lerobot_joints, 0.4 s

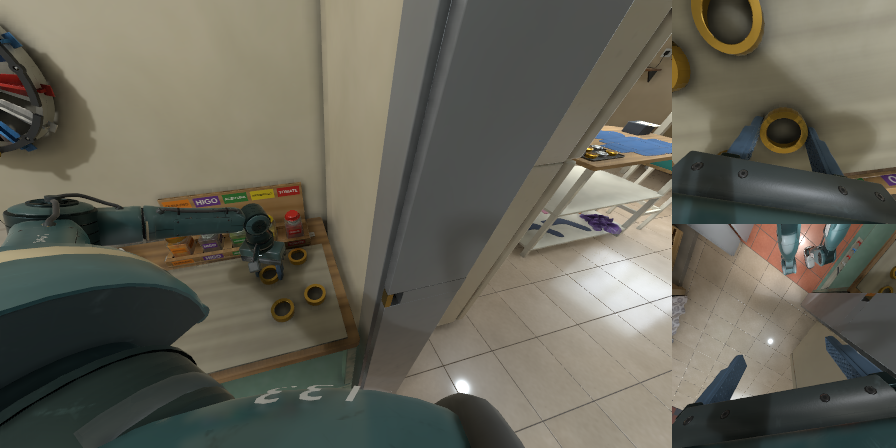R joints -21 134 55 105 136 -99 49, 348 -229 1291, 0 0 -100, 0 100 0, 110. L joints 48 75 -73 101 74 -69 48, 378 416 843, -1 1 -100, -35 94 1, 58. Torso joints 455. Base. Head 29 40. Camera 104 41 1392, 67 36 -64, 48 -88 0
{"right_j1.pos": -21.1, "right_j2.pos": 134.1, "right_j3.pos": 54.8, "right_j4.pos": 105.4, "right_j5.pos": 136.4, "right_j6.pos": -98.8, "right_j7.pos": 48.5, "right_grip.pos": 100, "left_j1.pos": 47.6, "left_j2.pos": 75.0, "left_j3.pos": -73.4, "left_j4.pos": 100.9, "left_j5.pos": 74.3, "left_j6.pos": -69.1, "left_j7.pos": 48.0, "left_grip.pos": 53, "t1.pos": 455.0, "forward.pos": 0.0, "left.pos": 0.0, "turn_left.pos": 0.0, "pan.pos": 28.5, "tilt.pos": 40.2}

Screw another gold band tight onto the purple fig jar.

{"right_j1.pos": -21.1, "right_j2.pos": 134.1, "right_j3.pos": 54.8, "right_j4.pos": 105.4, "right_j5.pos": 136.4, "right_j6.pos": -98.8, "right_j7.pos": 48.5, "right_grip.pos": 100, "left_j1.pos": 50.1, "left_j2.pos": 78.4, "left_j3.pos": -70.1, "left_j4.pos": 104.4, "left_j5.pos": 77.4, "left_j6.pos": -74.2, "left_j7.pos": 58.6, "left_grip.pos": 44, "t1.pos": 455.0, "forward.pos": 0.0, "left.pos": 0.0, "turn_left.pos": 0.0, "pan.pos": 28.5, "tilt.pos": 40.1}
